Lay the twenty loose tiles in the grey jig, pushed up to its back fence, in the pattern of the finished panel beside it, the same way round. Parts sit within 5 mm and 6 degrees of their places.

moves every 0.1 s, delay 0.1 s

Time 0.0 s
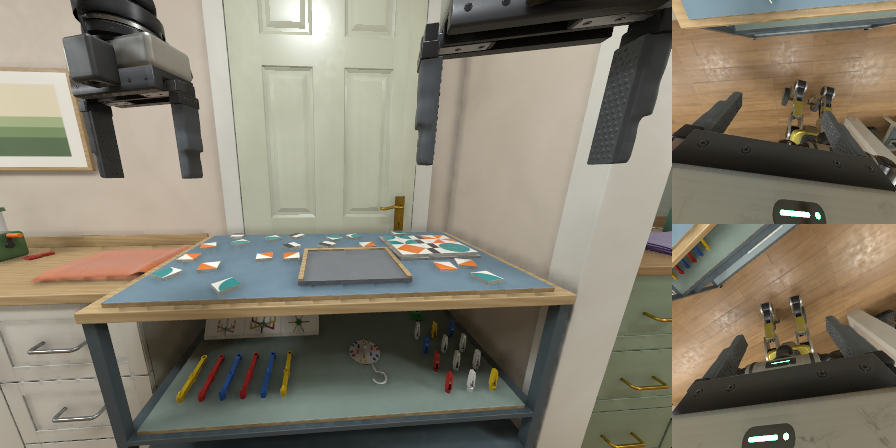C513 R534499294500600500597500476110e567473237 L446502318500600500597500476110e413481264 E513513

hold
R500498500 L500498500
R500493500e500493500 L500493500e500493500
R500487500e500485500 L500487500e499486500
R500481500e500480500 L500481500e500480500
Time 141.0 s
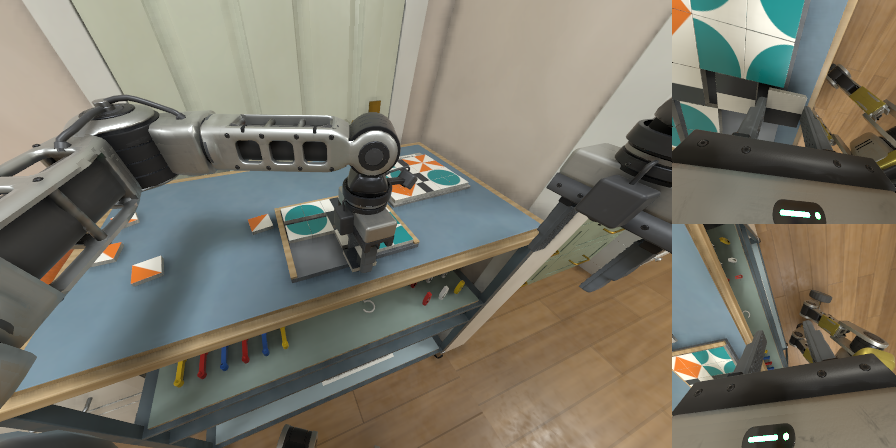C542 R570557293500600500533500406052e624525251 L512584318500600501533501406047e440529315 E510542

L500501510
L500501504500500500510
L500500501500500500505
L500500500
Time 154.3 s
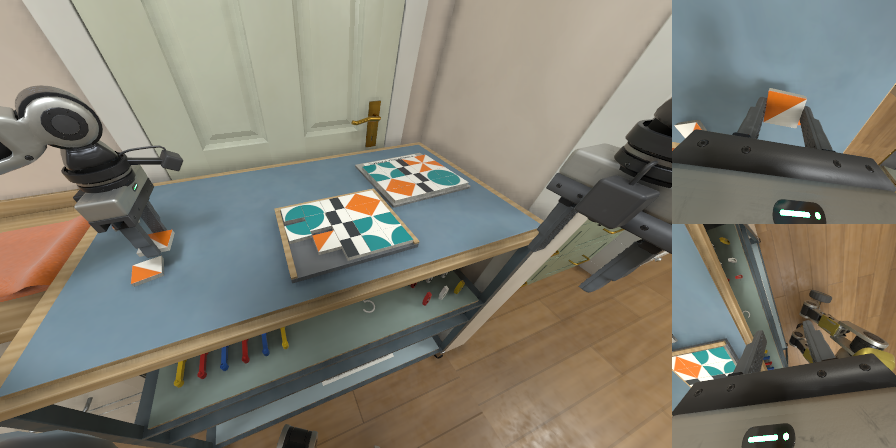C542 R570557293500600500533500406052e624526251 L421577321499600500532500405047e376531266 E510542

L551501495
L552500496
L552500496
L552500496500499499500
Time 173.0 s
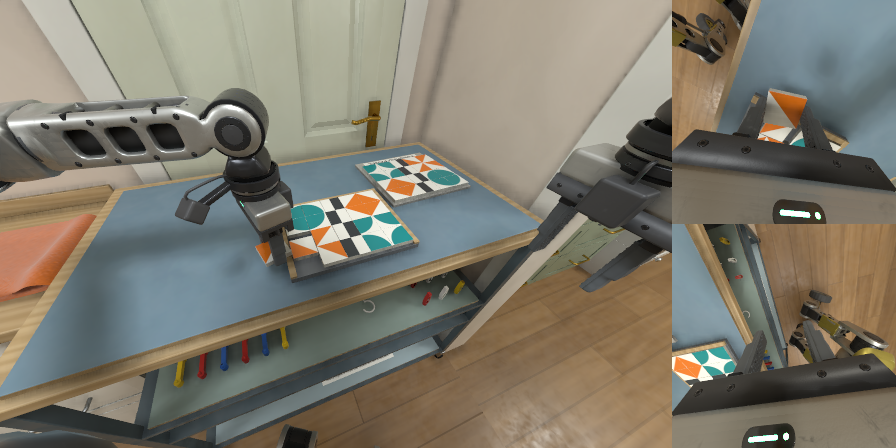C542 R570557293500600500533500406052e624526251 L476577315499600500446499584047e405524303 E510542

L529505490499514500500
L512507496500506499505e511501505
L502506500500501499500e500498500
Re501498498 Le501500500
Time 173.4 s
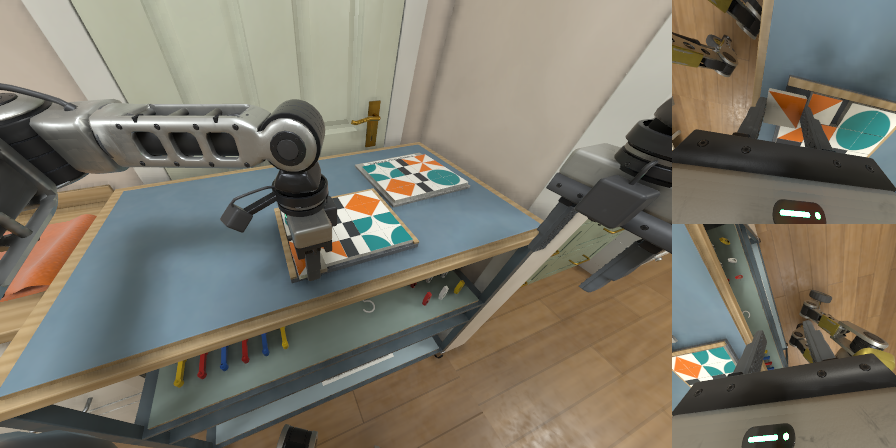C542 R570557293500600500533500406052e624526251 L490579310500600500466500594047e418525310 E510542

hold
hold
hold
hold
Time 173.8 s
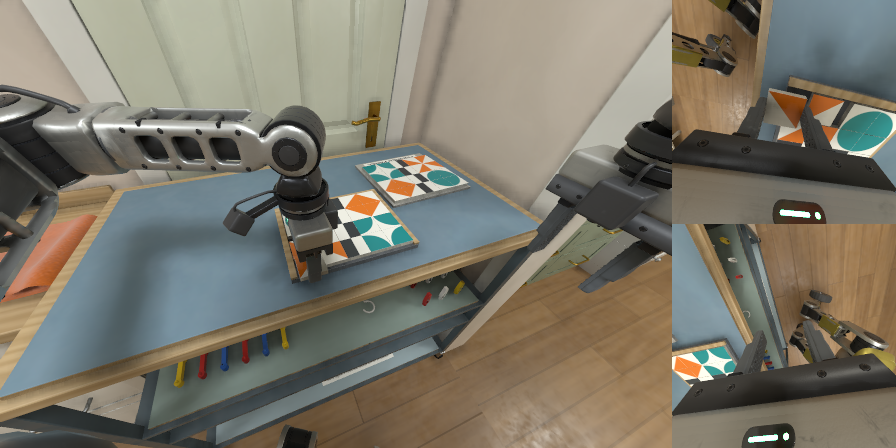C542 R570557293500600500533500406052e624525251 L490580310500600500466500594047e418525310 E510542

L499505499
L499510498
L501509499
L503505501
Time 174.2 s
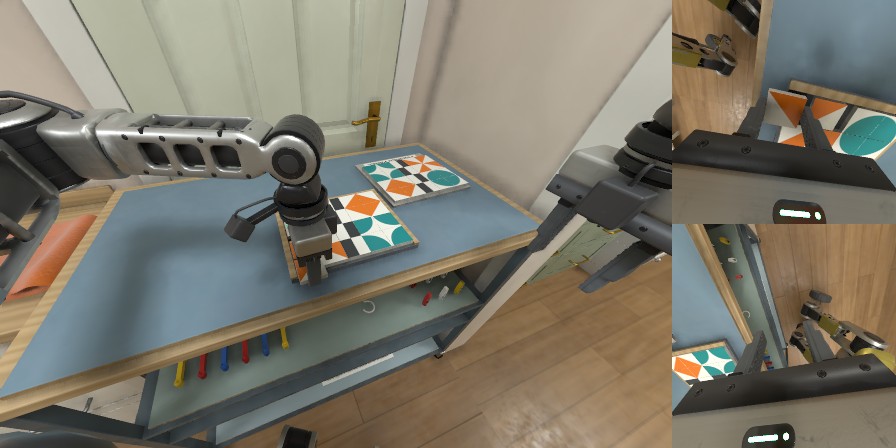C542 R570557293500600500533500406052e624525251 L490583310500600500466500594047e418526310 E510542

L502504501
L499505502
L497504507500501500500
L496503511
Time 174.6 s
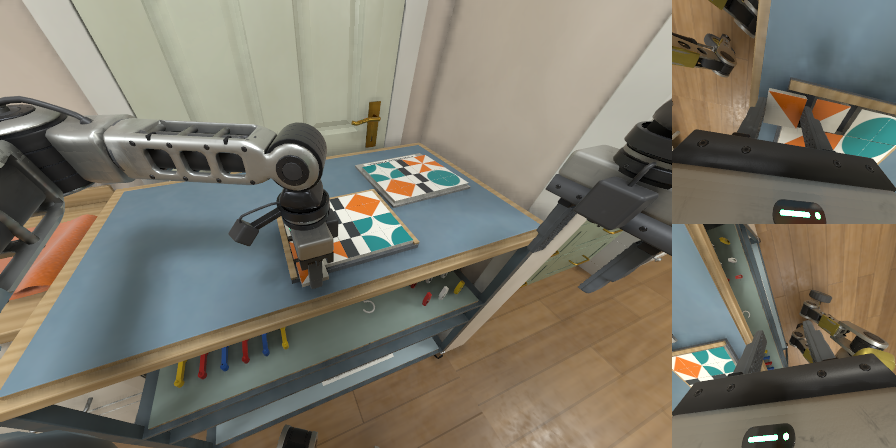C542 R570557293500600500533500406052e624525251 L490585311500600500466500594047e418528310 E510542

L497502508
L499501504500500500510
L500500501500500500505
hold
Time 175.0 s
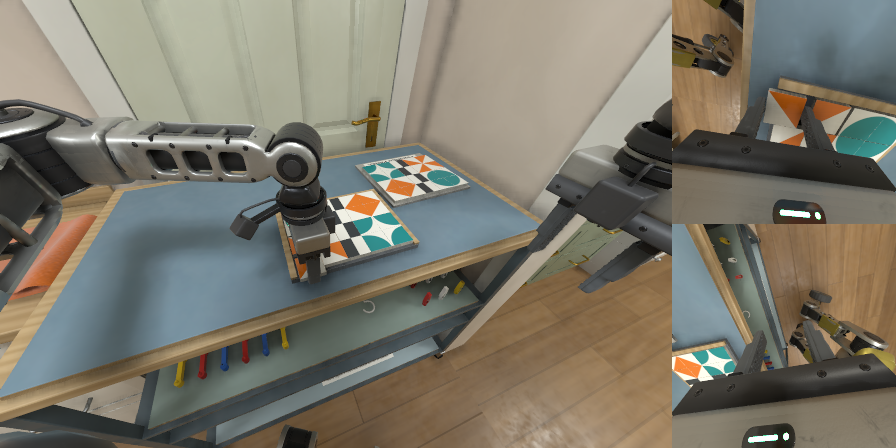C542 R570557293500600500533500406052e624525251 L489585314500600500467500594058e417528310 E510542

hold
L500499500501500501500
L500497500507500502500
L500495500512500504500
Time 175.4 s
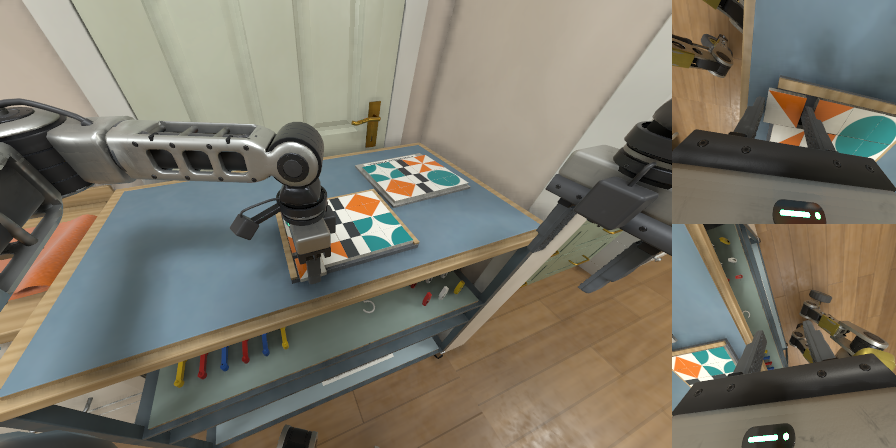C542 R570557293500600500533500406052e624525251 L489585314499600502467498594052e417528310 E510542

L500495501512500504500
L499497504510500504500
L497500508
L496500511
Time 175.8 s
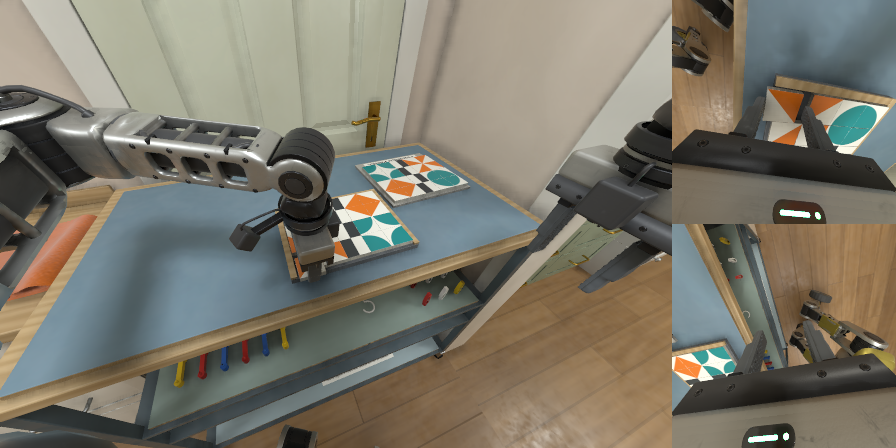C542 R570557293500600500533500406052e624525251 L489583315493598518468481593053e420525311 E510542

L497500509
L498500505
L500499500
L501497497
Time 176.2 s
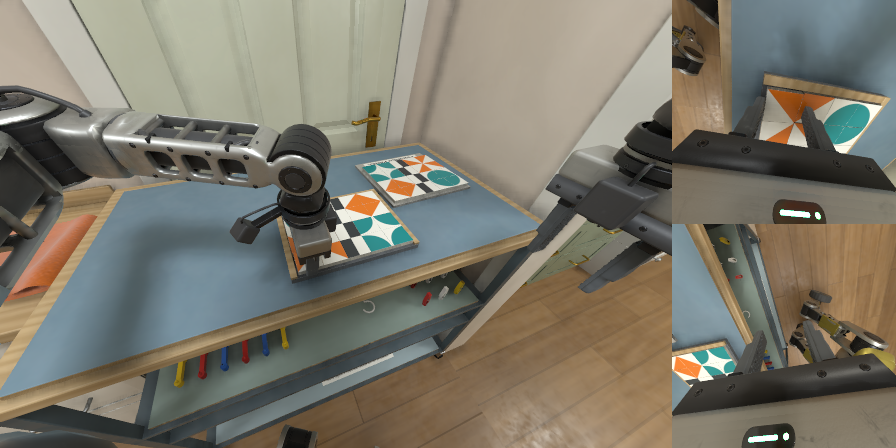C542 R570557293500600500533500406052e624525251 L488583318493598518468481593053e419525310 E510542

L501489497
L501482499500498500540e502488499
L500485502500490500540e502487499
L500493505500481500536e505494501
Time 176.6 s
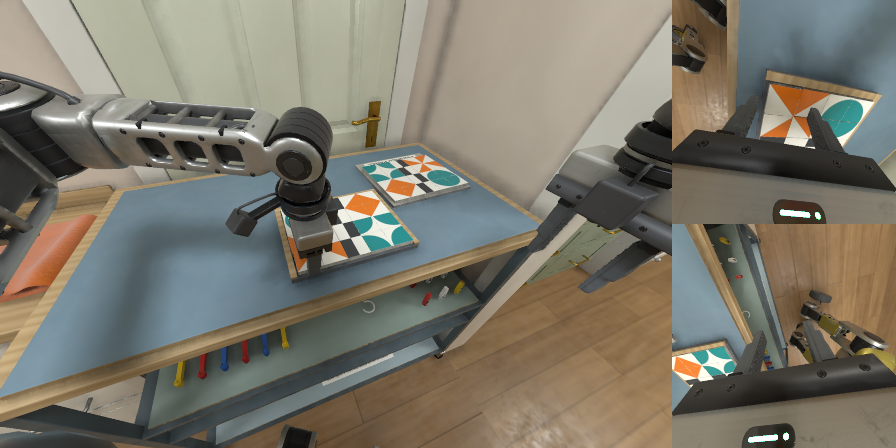C542 R570557293500600500533500406052e624525251 L488578317493598518465481592084e420522310 E510542

L499498507499472500500e508500503
L500498508499466499500e508499503
L500498508499464499500
L500498508500464499500
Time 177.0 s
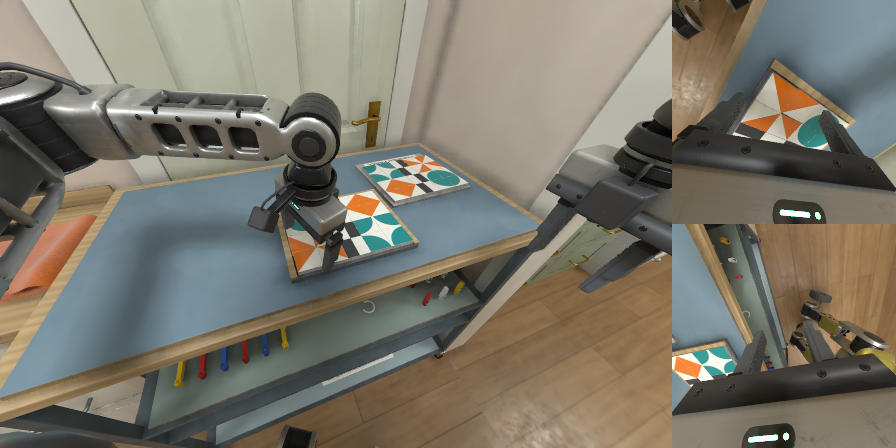C542 R570557293500600500533500406052e624525251 L488577320487598512429482568105e422521311 E510542

L499498509500463499500
L499497509500463499500
L500496508500464499500e502496500
L500496508500464499500
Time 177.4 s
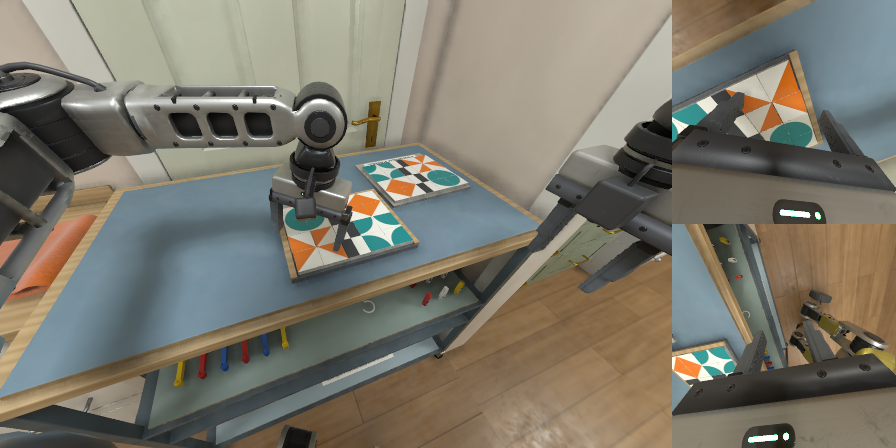C542 R570557293500600500533500406052e624525251 L488575324484599503403484520105e425521312 E510542

L500495509500464499500
L499495509500464499500
L499495508500464499500
L500495509501464499500e499496499
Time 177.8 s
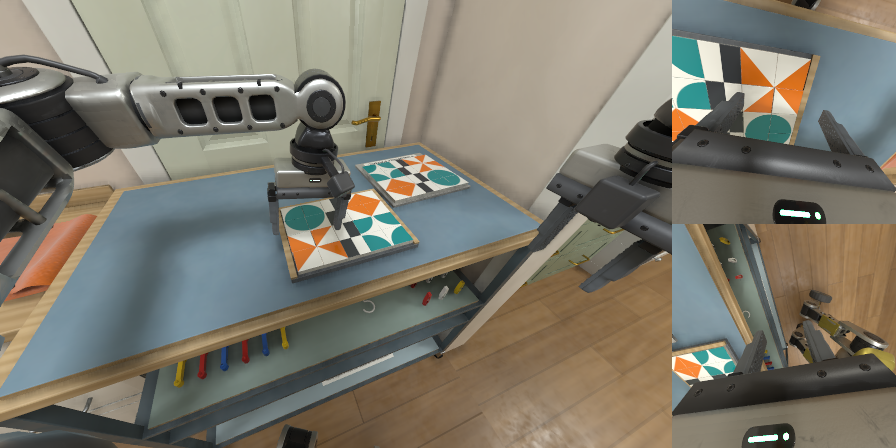C542 R570557293500600500533500406052e624525251 L487573327486599495407485467105e425520312 E510542

L500494509501464499500e497494498
L499494508501464499500e496496498
L499494508501463499500e496497498
L500493509501463499500e497496498
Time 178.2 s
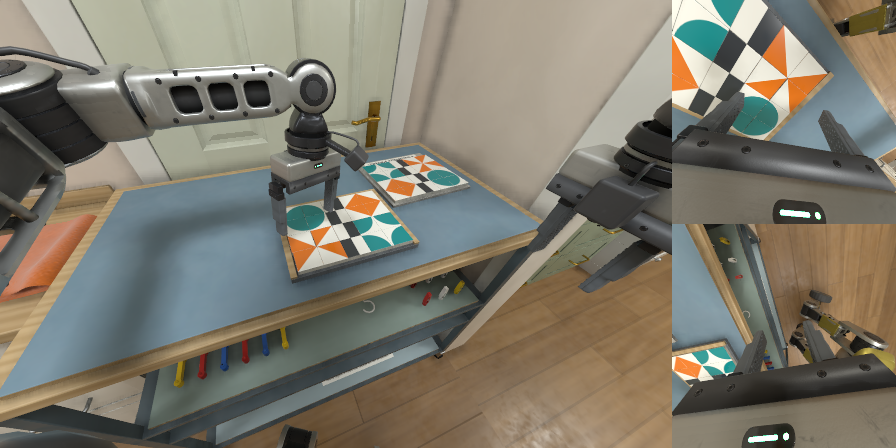C542 R570557293500600500533500406052e624525251 L487571331492599490437487423105e424518311 E510542

L500493509501464500500
L500493509501464500500
L500493509501464500500
L499493509502464500500
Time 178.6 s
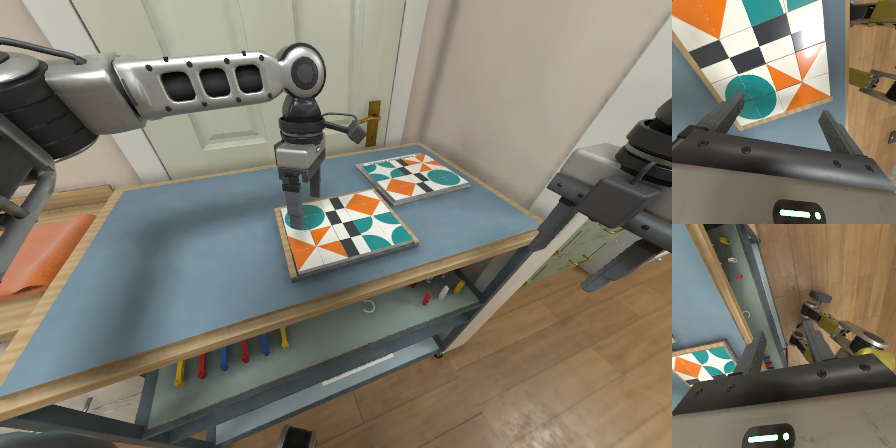C542 R570557293500600500533500406052e624525251 L487567335498599489487489402105e423517310 E510542

L499493508502464500500e496492497
L500493508501463500500e497491497
L500493508501463500500e497493497
L499493509501464501500e498493497
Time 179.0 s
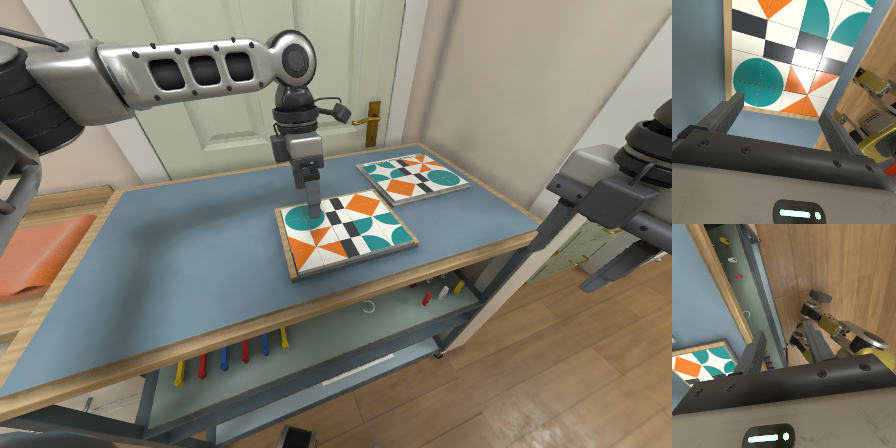C542 R570557293500600500533500406052e624525251 L487565339504600492540491409105e422514309 E510542

L499493509501464501500
L500493508501464500500
L500494508501464501500
L500493509500463501500
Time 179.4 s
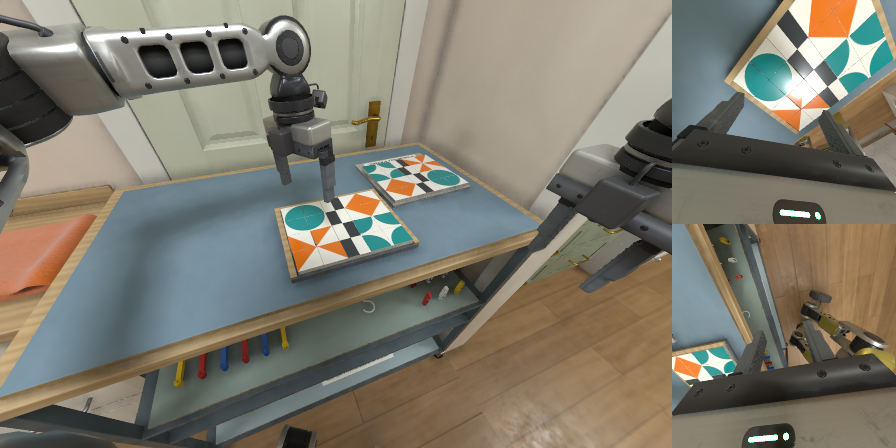C542 R570557293500600500533500406052e624525251 L487562342506600496582492443105e421512308 E510542

L500493509500463501500e503491498
L500494509500464501500e504490498
L500494508500464501500e504491498
L499494508500464501500
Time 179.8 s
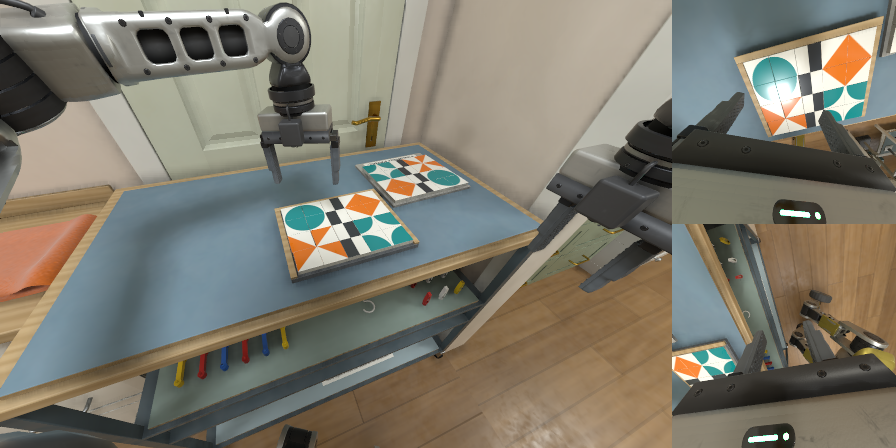C542 R570557293500600500533500406052e624525251 L487559346506600499600494494105e423508308 E510542

L499494509500463501500
L500495508500466501500
L500497505500479501500
hold
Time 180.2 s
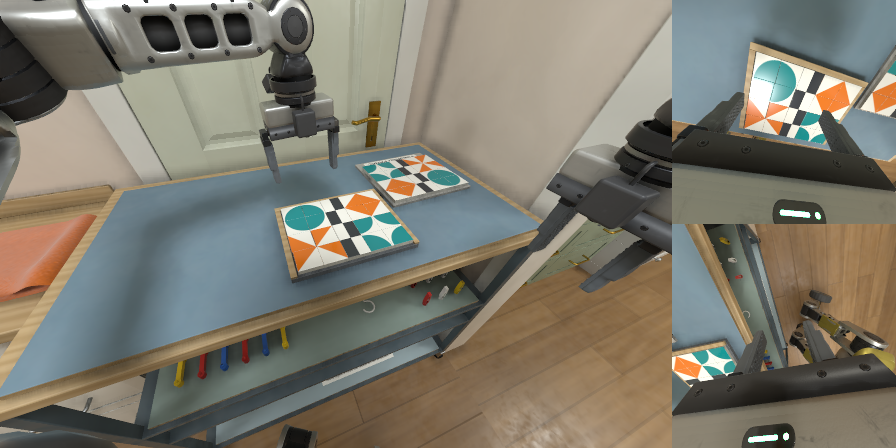C542 R570557293500600500533500406052e624525251 L487556350504600502590496543105e425506308 E510542

hold
hold
L500498503500485500500
L500496507500469501500e507492499
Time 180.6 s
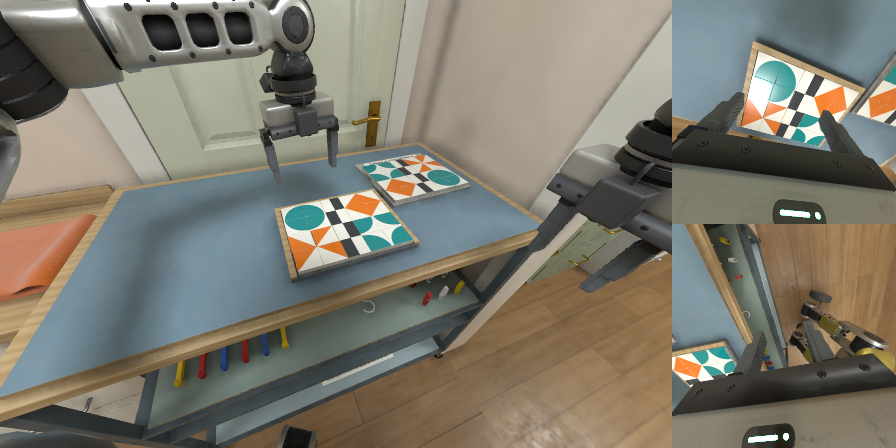C542 R570557293500600500533500406052e624525251 L486556350504600502588496548105e425505308 E510542

L500496509499464501500e510491499
L500496509499464500500
L499496509499463500500
L500496508499463501500
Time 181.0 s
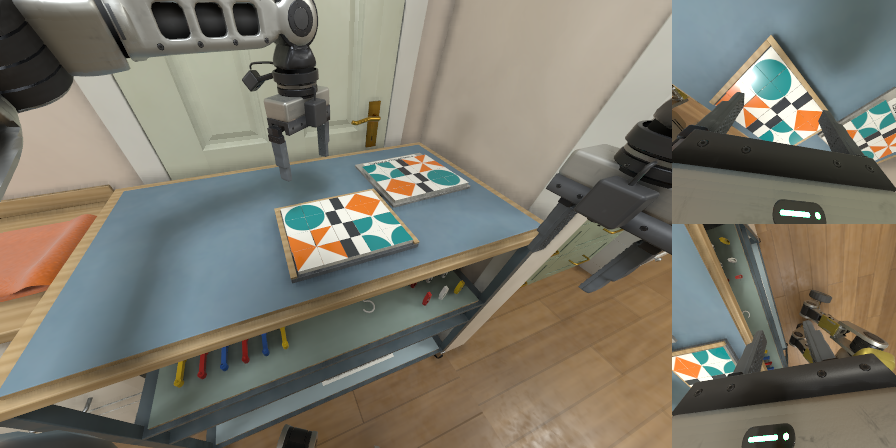C542 R570557293500600500533500406052e624525251 L486554354501600502551497586105e429503307 E510542

L500498508499464501500
L500498508499464500500e509495500
L499499508499465500500e508495499
L500499508500468500500e508497500
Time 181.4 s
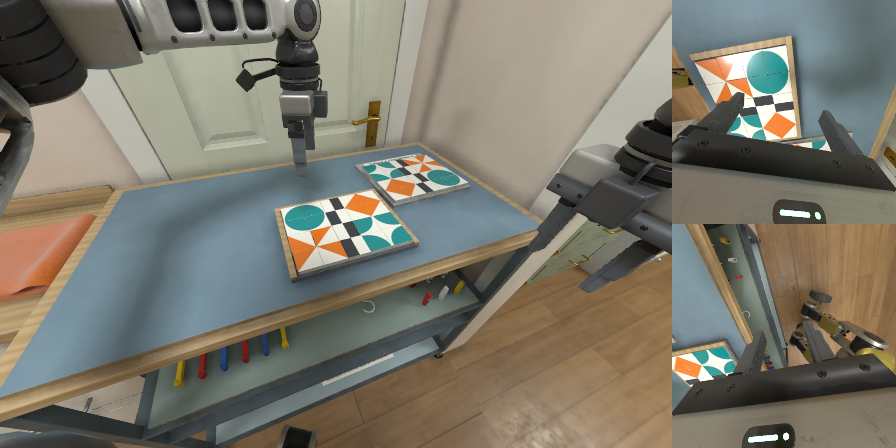C542 R570557293500600500533500406052e624525251 L486553357500600501498499600105e433502308 E510542

L500500506500476500500
L500499504500485500500
L500500502500493500500
hold
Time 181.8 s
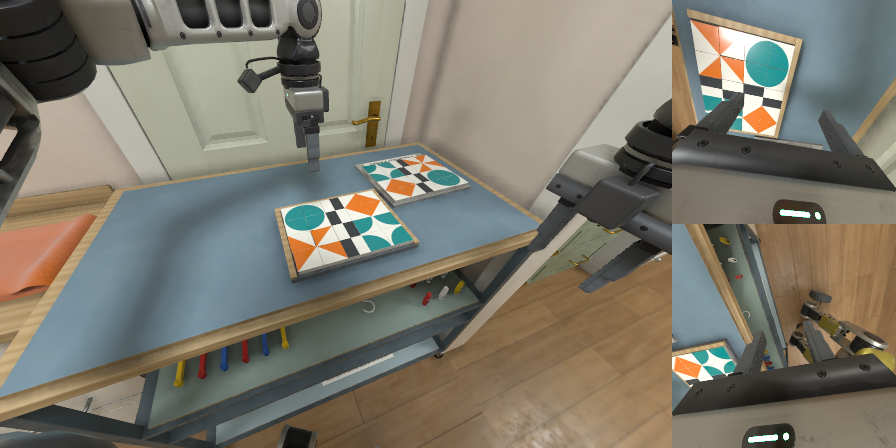C542 R570557293500600500533500406052e624525251 L486553360500600500467500594105e436501308 E510542

hold
L500500500500500500500
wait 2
L500500495500509500460
L500501491500519500460
L500502488500527500460
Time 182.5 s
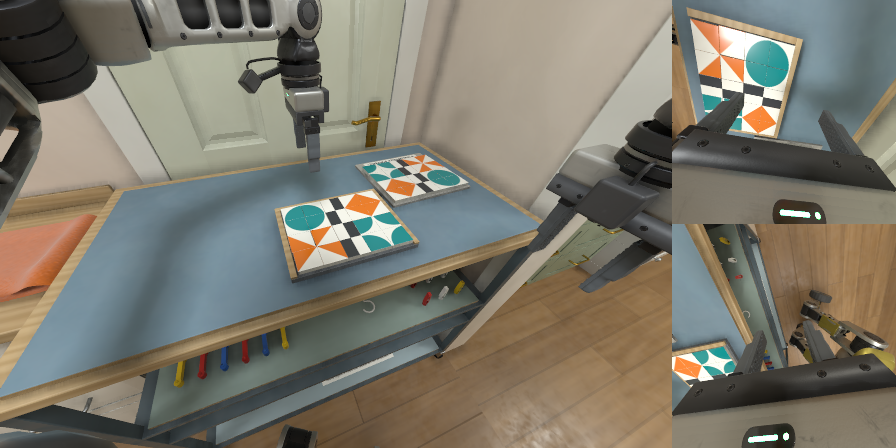C542 R570557293500600500533500406052e624525251 L486553359500600500471500596105e435501308 E510542

L501504485500533500460
L500506484500535500460e488501498
L501507484499535500460e490501498
L501509484499535500481e491503499
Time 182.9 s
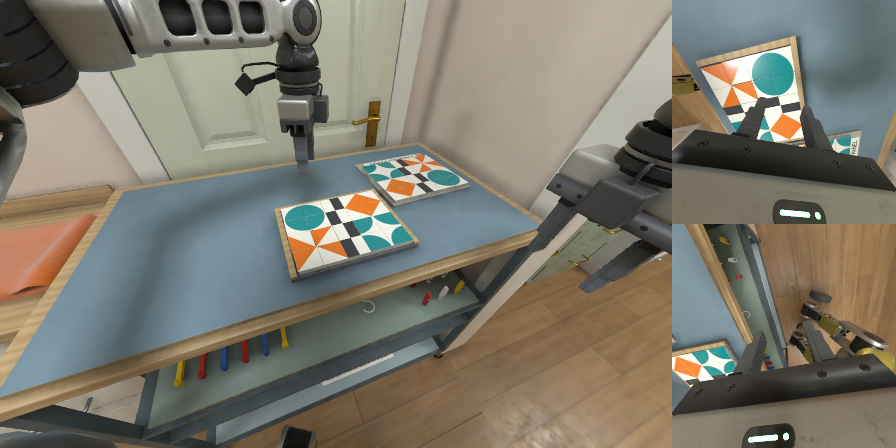C542 R570557293500600500533500406052e624525251 L486555353500600501517499599033e430502307 E510542

L501511484500535500500
L500511484500535500500
L500511484500536500500
L501512484500536500500
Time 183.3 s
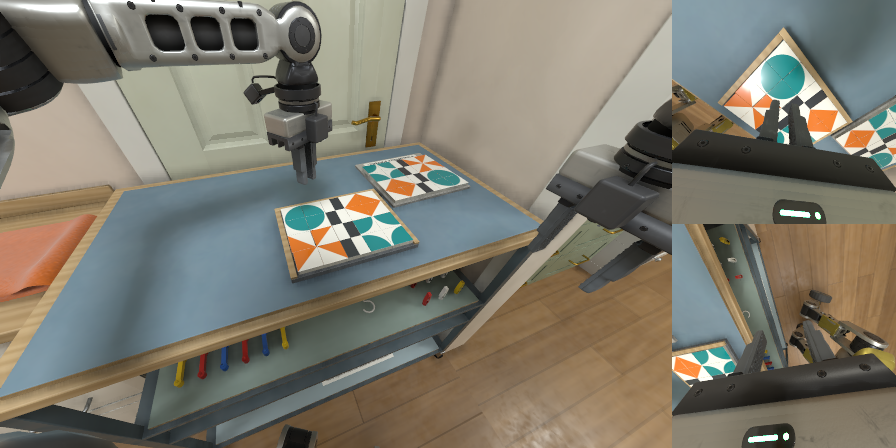C542 R570557293500600500533500406052e624525251 L487559346500600500564500576014e426504307 E510542

L501513484499535500500e493506500
L501513484499535500500e494505500
L500513484500535500500e494506500
L500513484500535500500
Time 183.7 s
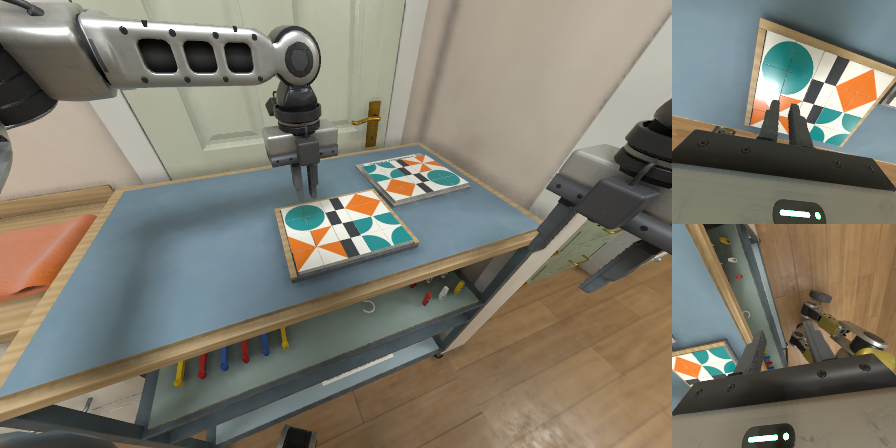C542 R570557293500600500533500406052e624525251 L487565339500600500595500533014e422507307 E510542

L501512484500535500500
L501511484500535500500
L500512484500535500500
L501511484500535500500e496505500
